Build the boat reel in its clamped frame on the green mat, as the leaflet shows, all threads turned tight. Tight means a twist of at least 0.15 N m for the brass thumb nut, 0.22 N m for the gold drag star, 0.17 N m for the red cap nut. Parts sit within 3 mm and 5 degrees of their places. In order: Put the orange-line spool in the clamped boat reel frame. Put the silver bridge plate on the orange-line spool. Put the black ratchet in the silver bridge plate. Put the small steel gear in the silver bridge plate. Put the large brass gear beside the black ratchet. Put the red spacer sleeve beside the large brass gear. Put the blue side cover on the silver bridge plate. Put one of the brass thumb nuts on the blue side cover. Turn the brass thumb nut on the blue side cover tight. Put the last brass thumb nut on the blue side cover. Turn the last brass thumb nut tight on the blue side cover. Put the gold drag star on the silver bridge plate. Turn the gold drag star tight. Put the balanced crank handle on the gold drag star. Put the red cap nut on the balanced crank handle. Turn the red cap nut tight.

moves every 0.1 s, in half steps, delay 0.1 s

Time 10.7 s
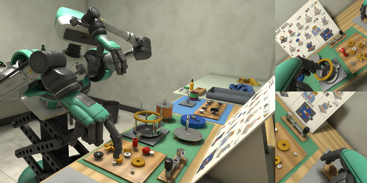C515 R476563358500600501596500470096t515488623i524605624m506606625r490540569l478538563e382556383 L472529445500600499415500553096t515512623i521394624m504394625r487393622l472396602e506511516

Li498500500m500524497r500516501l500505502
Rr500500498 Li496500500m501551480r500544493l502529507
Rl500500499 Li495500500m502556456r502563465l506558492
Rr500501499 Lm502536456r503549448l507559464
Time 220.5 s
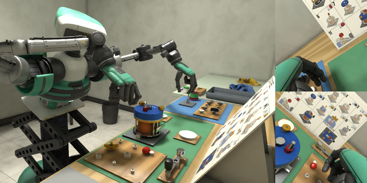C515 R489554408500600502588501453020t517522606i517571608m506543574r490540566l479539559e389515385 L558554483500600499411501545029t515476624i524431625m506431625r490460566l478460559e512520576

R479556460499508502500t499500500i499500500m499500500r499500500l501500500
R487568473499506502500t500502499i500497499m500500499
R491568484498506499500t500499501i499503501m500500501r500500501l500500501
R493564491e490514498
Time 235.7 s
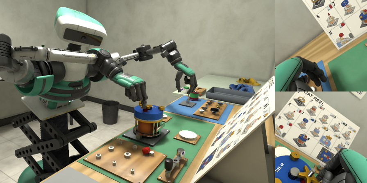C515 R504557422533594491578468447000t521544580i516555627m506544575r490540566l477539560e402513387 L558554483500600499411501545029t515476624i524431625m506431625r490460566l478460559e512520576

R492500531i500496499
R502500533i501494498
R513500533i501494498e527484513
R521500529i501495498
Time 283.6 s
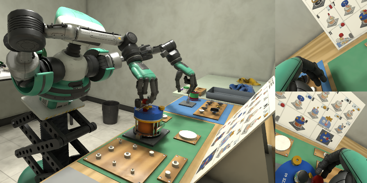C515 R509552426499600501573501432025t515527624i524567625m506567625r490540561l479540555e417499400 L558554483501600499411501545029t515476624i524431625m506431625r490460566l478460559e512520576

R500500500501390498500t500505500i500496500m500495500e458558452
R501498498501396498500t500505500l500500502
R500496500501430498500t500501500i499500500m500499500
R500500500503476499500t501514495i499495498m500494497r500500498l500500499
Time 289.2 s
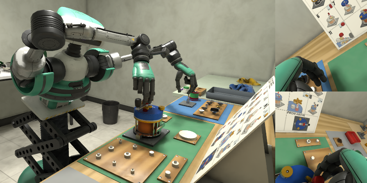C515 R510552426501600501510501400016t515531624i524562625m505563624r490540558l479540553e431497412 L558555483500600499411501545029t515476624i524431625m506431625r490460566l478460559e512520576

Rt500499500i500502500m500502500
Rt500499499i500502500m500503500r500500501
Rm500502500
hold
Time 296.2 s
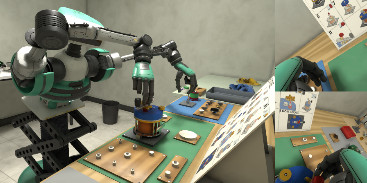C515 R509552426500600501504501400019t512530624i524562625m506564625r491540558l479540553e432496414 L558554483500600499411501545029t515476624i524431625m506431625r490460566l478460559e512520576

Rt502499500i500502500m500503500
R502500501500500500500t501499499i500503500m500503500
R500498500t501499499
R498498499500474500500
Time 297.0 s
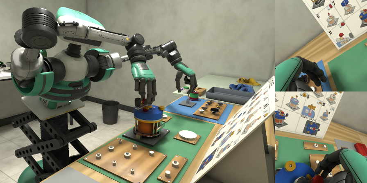C515 R509552426500600502546501411026t514526624i524567625m506567625r491540560l479540554e423497406 L558554483500600499411501545029t515476624i524431625m506431625r490460566l478460559e512520576

R499498502501384498500i499501500
R499500502501386498500r499501503l500500503e448556446
R498500499501392498500t501500500r500500502
R500498500501410498500r500500502l500500502
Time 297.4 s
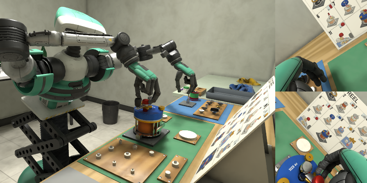C515 R509552426499600501597501477027t514526624i524568625m506567625r490540564l478539558e410507392 L558554483500600499411501545029t515476624i524431625m506431625r490460566l478460559e512520576

R501498498501450498500
R500500500503484499500
hold
hold
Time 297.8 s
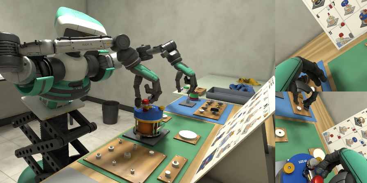C515 R509552426500600501598499519027t515526624i523568625m506567625r490540566l478539560e408514388 L558554483500600499411501545029t515476624i524431625m506431625r490460566l478460559e512520576

Rt500504500i500497500m500496500
R498502499500502500500t500505500i500495500m500495500
R498502499500504500500t500505500
R499500502500514500500t500505500i500496500m500501500
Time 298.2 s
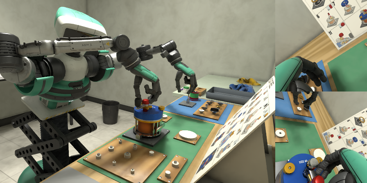C515 R509552426500600502598499519022t515528624i523566625m506565625r490540566l478539560e408514388 L558554483500600499411501545029t515476624i524431625m506431625r490460566l478460559e512520576

R499500502499544502500t500506499i500498500m500497499e501470513
R500500500499574502500t502519494i499492498m500490496r500500498l501501498
R502498501500588500500t504530487i498486495m499483493r500500497
R502498501500592500500t504524490i498488495m499486494l501501497e536448541
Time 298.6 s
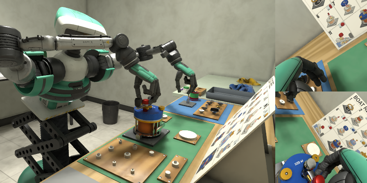C515 R509552426499600502599501488018t514531625i524564626m506565625r490540565l478539559e409509391 L558554483500600499411501545029t515476624i524431625m506431625r490460566l478460559e512521576

R502498501500594500500t507527489i498488495m499485493r500500497l501500497
R501496498498592499500t510530487i497487495m500484493r500500497
R501496498497584501500t511533485i497486495m500482492l500500498e555468557
R501496498499578502500t513533485r500500497l500500498
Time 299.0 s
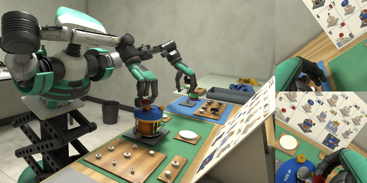C515 R509553426500600502569501428016t509532623i524562624m506564625r491540561l479540556e418499400 L558554483500600499411501545029t515476624i524431625m506431625r490460566l478460559e512520576

R501496498500572500500l500500498
R502496501500562500500t515533484i497485494m498485492r500501497l500501498e545492545
R503496503500538500500t516533485m497486493l500501498
R505496504500514500500t517531486m498488494r499501498l500501498
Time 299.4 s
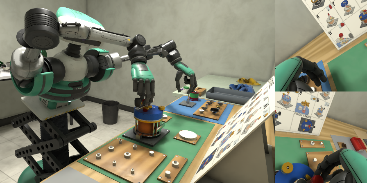C515 R509553426500600501523501403014t508533623i524562625m508560624r491540559l479540553e428496410 L558554483501600499411501545029t515476624i524431625m506431625r490460566l478460559e512520575

R504496501
hold
Rt514523492i498488496m499492496r500501499l500501499
R506496502502498501500t505508498i499496499m499497499r500501500l500501500
R506496502502496501500t500499500i500501500m500501500r500500501l500500501
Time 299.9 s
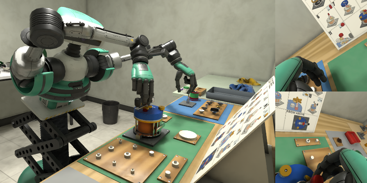C515 R509553426500600501516501401013t508533623i524562625m506560624r490541556l478541551e429496412 L558554483501600499411501545029t515476624i524431625m506431625r490460566l478460559e512520576

R504496501503494499500t500499500i500502500r500499501l500499501
R503498503503488499500t501499500i500502500m500502500
R501498503503452499500t501499500i500503500m500502500
R501500503503414499500t503494500i500505500m500505500r500500501l501500501e442510444
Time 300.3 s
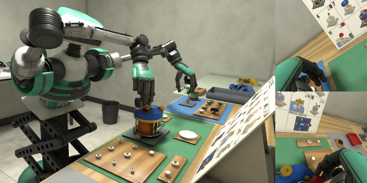C515 R509552426500600501521501402018t506530623i524564625m506562625r490541557l478541552e429496411 L558554483500600499411501545029t515476624i524431625m506431625r490460566l478460559e512520576

R497500501501398498500t506494501m501506500r500500503
R497498501501396498500t508494500i499502500m501506500l501497503
R497500501500394500500t505498501m500502501r500500506l500498505e439546440
R498500499501402498500t503504500i500499500m500498500r500500507l500499506
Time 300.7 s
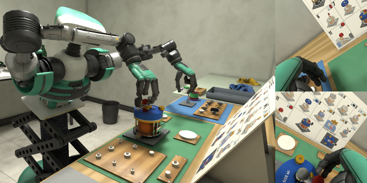C515 R509552426500600502579501439030t512524624i524569625m506569625r490541560l479540554e416501398 L558554483500600499411501545029t515476624i524431625m506431625r490460566l478460559e512520576

R498500499501438498500t501510500i500493500m500491500r500500505
Rt501503500i500499501m500499500
R499498502503496499500t501513497i499494499m500494498r500500499l501500499
Rt503524491i498489496m499489495r500500497l501500497
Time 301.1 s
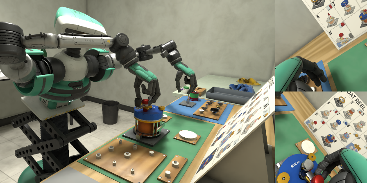C515 R509552426500600501598500481021t515529624i524565625m506565625r490540566l478539559e409507392 L558554483501600499411501545029t515476624i524431625m506431625r490460566l478460559e512520576

Rt504533485i498484494m499484493
Rt504531486r500500497l501500497
R501498503500504500500t504532486i498484495m500485494r500500497
R502498501500512500500m500484493l500500498
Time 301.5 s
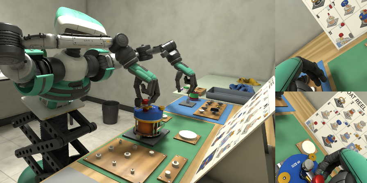C515 R509552426500600502598500482016t515532623i524563625m505563624r490540563l479539556e409508391 L558554483501600499411501545029t515476624i524431625m506431625r490460566l478460559e512520576

R502498501500528500500r500500497l500500498
R502498501499546502500l500500498e519468524
R502498501499554502500
R502498501498558499500t509532485r500501497l500501498
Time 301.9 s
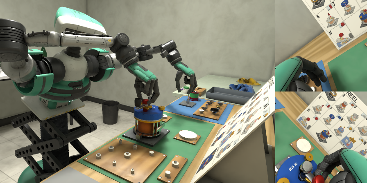C515 R509552426500600502593501462016t511532623i524562625m506563625r490540560l479539554e411504394 L558554483501600499411501545029t515476624i524431625m506431625r490460566l478460559e512520576

R501500498500564500500
R499500497499570502500t512533485i497488495e545472545
R500498496499570502500
R501498498499564502500t515532486m499483492r499501499l500501499
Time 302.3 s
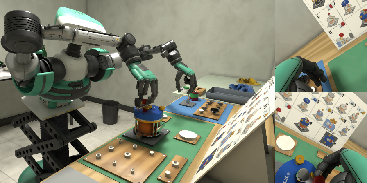C515 R509552426500600502565501424015t508533623i525561625m506564625r491541557l479540552e419498401 L558554483500600499411501545029t515476624i524431625m506431625r490460566l478460559e512520576

R501498498499540502500
Rt518532485i497486494m500486493
R502498501500502500500
Rt518532485i497485494r500501499l500501500
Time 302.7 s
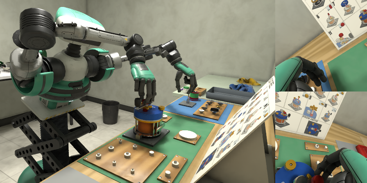C515 R509552426500600501540501408013t507533623i524562625m506561624r490542556l478541551e425497407 L558554483501600499411501545029t515476624i524431625m506431625r490460566l478460559e512520575

Rt514525491i497488496m499490496r500501500
R505498504500496500500t504509498i499495499m499497499l501500500
Rt498500500i500499500m499501500r500499500l500499500
R505498504503494499500t499499500i500501500m500502500e497496501
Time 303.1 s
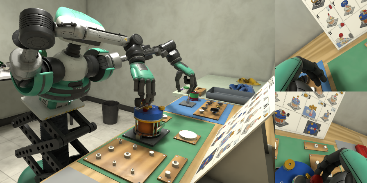C515 R509552426500600501540501408014t509533623i524563625m506560624r490543556l478542551e425497407 L558554483501600499411501545029t515476624i524431625m506431625r490460566l478460559e512520576

R505500504503486499500t500498499m500503500
R501500503500454500500t501498500i500502500m500503500
R499500502500420500500t503495500i500505500m500505500r500500502l501500501e447522448
R497498501503404499500t506494501i500504500m501506500r500499504
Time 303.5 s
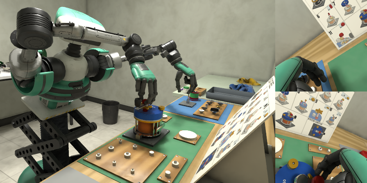C515 R509552426500600501554501416020t507530623i524564625m506564624r490541556l478541551e422497404 L558554483500600499411501545029t515476624i524431625m506431625r490460566l478460559e512520576

R497498501503402499500t506496501m501505501r500501505l501499505
R497500501501400498500t505498501m500501501r500499506l500499504e452550452
R497500501501406498500t504503501i499498501r500499507l501498507
R500500500501442498500t502509500i499493500m500492500r500499505
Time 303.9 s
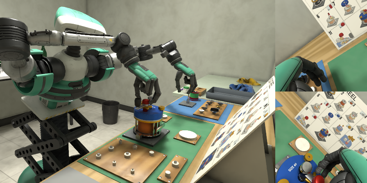C515 R509552426499600501596501473030t513524624i524568625m507570625r490541561l478540555e410506393 L558554483501600499411501545029t515476624i524431625m506431625r490460566l478460559e512520576

R501498498501480498500t501503500i500498500m500498500
Rt501510498i499496499m500495499r500500499l500501500
Rt502521493i499491497m499491496r500500497l500501498
Rt504533486i498484494m499485493
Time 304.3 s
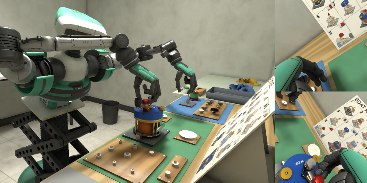C515 R509552426500600501600500499021t515529624i524565625m506565625r490540566l479539559e408510390 L558554483501600499411501545029t515476624i524431625m506431625r490460566l478460559e512520576

Rt504533485i498484494m499485493r500500497l501500497
R500498500500504500500t504533485i497484494m500484493r500500497
R500498500500512500500l501501498
R502498501500538500500r500500497l500500498e510476514
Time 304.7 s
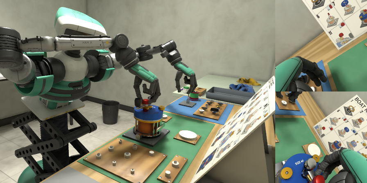C515 R509552426500600502600500498016t515532624i524562624m505564624r490540562l479539556e408510390 L558554483501600499411501545029t515476624i524431625m506431625r490460566l478460559e512520576

R502498501500564500500l500500498
R500498500500576500500e530456535
R501498498499580502500t509533485i498486495r500501497l500501498
R501498496499578502500e544460547
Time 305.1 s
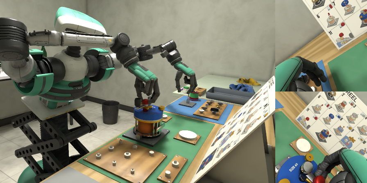C515 R509552427500600502591501459016t509532623i523561624m507565625r490540559l479540554e412504394 L558554483500600499411501545029t515476624i524431625m506431625r490460566l478460559e512520576

R501498498500576500500t515532485m498482491l500501498
R499498497500572500500
R500498500499562502500t518532486i497486495m498485493r499501499l500501499
R501498503499538502500t518532485i496485494e528488532
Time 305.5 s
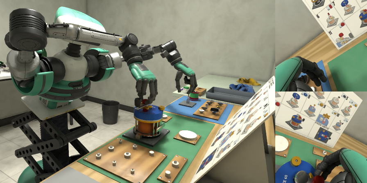C515 R509552426500600502555501416013t506534622i525561624m506561624r490541557l478541552e421497404 L558554483500600499411501545029t515476624i524431625m506431625r490460566l478460559e512520576

R503498503500514500500t518532485i496484494m500490496r500502499
Rt518531485i496482492m501494497
hold
Rt514523491i498486495m500496498
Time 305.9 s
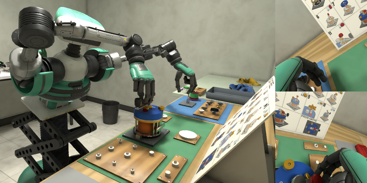C515 R508552425500600501539501408010t508535622i524563625m505556622r490542556l478542551e424496407 L558554483501600499411501545029t515476624i524431625m506431625r490460566l478460559e512520575

R509498505502496501500t505508498i499495499m500499500
Rt499500500i500501500m499500500r500499500
R509498505501494498500t500499500m500501500
R506498507501494498500t501499500i500502500m500502500
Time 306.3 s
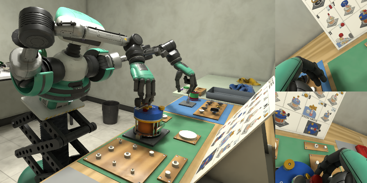C515 R509552425500600501540501408013t506533623i524564625m505557623r490542556l478542551e424496407 L558554483501600499411501545029t515476624i524431625m506431625r490460566l478460559e512520576

R504498506502494501500t502499499i500503500m500502499
R504496506502496501500t503494500i500506500m500506500r500500501l500499501
R502484505502500501500t507492501m501509501r500499504l500500503
R498466499500502500500t509492501i500503500m501510502l500499503
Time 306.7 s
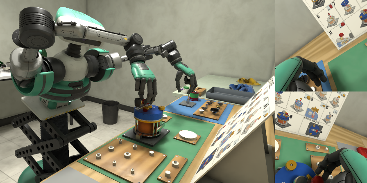C515 R510551426500600501542501409023t508528623i524568625m505563623r490542557l478541552e424496407 L558554483500600499411501545029t515476624i524431625m506431625r490460566l478460559e512520576

R485452477500496500500t506496501m501506502r500499507l501498506e475500482
R469448452500488500500t503499501m501502501e450510457
R453456426500476500500l500500503e428528436
R444466410500466500500m500499500r500500502l500500502e411546425
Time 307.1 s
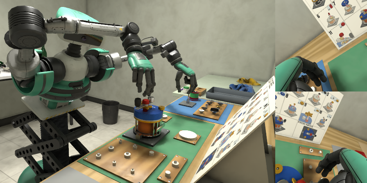C515 R505542419500600501547501412033t515523624i524570625m506571625r491540564l479539558e419496403 L558554483500600499411501545029t515476624i524431625m506431625r490460566l478460559e512520576

R440478404502460501500t500501500r500500502e400552432
R440484404500458500500e398550448
R442494411500464500500e407548463
R447500420500474500500l500500501e424542475
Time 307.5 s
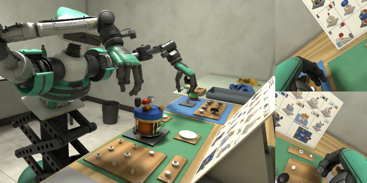C515 R492537398500600502571501430032t515523624i524570625m506570625r491540566l479539559e398506389 L558554483500600499411501545029t515476624i524431625m506431625r490460566l478460559e512520576

R461502440500482500500
R473506460499490502500
R486504480497496501500
hold
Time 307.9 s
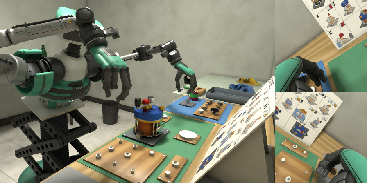C515 R484538387500600502579501439032t515523624i524570625m506570625r491540566l478539560e385514385 L558554483501600499411501545029t515476624i524431625m506431625r490460566l478460559e512520576

R500498500500500500500
hold
hold
hold
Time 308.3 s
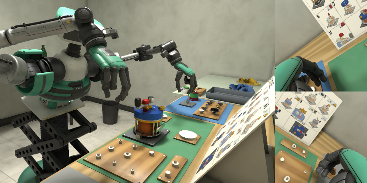C515 R484538386500600502579501439032t515523624i524570625m506570625r491540566l478539560e384514385 L558554483500600499411501545029t515476624i524431625m506431625r490460566l478460559e512520576

hold
hold
hold
hold
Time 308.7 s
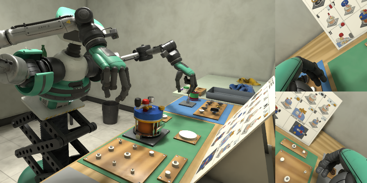C515 R484538386500600502579501439032t515523624i524570625m506570625r491540566l478539560e384514385 L558554483500600499411501545029t515476624i524431625m506431625r490460566l478460559e512520576

hold
hold
hold
hold
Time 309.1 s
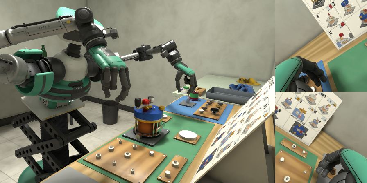C515 R484538386500600502579501439032t515523624i524570625m506570625r491540566l478539560e384514385 L558554483500600499411501545029t515476624i524431625m506431625r490460566l478460559e512520576

done
